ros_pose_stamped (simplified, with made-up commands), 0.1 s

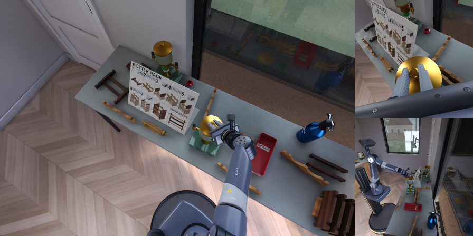R 482 282 1125, 25 70 -66, 94 -34 -1, 20. Base. Camera 175 172 1934, 25 28 -92, 67 -74 -4
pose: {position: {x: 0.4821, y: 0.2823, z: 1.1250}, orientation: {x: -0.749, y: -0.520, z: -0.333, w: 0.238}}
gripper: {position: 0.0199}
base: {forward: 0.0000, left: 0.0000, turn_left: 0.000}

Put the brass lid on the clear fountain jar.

pose: {position: {x: 0.4818, y: 0.2811, z: 1.1243}, orientation: {x: -0.750, y: -0.520, z: -0.333, w: 0.239}}
gripper: {position: 0.0399}
